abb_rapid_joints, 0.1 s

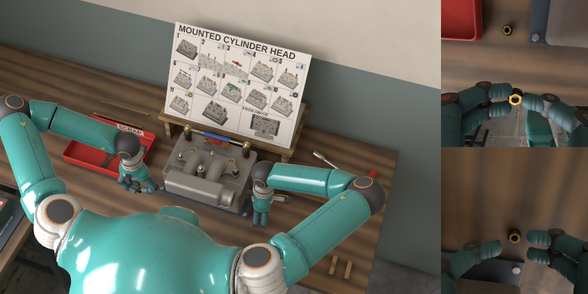R joints 85 59 -94 117 76 -66 -109, 381 -172 19, 0 0 -100, -99 -13 0, 27, tips 0 -23 129, 12 21 131, -12 21 130. L joints 97 70 -99 133 -99 66 -11, 331 193 92, 1 0 -100, -8 -100 0, 10, tips 0 16 129, 12 -10 131, -12 -10 131. Torso joints 470. Base. Camera -427 -299 1531, 55 17 -82, 27 -96 -2
T_ROB_R: MoveAbsJ [85.0,59.3,-94.0,116.6,76.2,-65.7,-108.8], vmax, fine, tool0;
T_ROB_R: g_MoveTo 26.7;
T_ROB_R: Set_thumb [0.0,-22.5,129.3];
T_ROB_R: Set_index [11.5,21.3,130.8];
T_ROB_R: Set_middle [-11.5,21.1,130.5];
T_ROB_L: MoveAbsJ [97.2,70.2,-99.1,133.0,-98.5,65.9,-10.9], vmax, fine, tool0;
T_ROB_L: g_MoveTo 9.6;
T_ROB_L: Set_thumb [0.0,16.3,129.4];
T_ROB_L: Set_index [11.5,-10.3,131.0];
T_ROB_L: Set_middle [-11.5,-10.4,130.7];
Set_torso [470.4];
Set_base [0.0,0.0,0.0];

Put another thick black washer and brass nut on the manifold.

T_ROB_R: MoveAbsJ [83.6,58.3,-94.6,115.3,74.5,-64.8,-108.7], vmax, fine, tool0;
T_ROB_R: Set_index [11.5,22.1,130.9];
T_ROB_R: Set_middle [-11.5,21.2,130.5];
T_ROB_L: MoveAbsJ [103.6,73.4,-96.8,134.7,-89.9,69.0,-13.5], vmax, fine, tool0;
T_ROB_L: g_MoveTo 0.0;
T_ROB_L: Set_thumb [0.0,10.3,126.2];
T_ROB_L: Set_index [11.5,-4.4,127.9];
T_ROB_L: Set_middle [-11.5,-6.4,128.6];
Set_base [0.0,0.1,0.0];
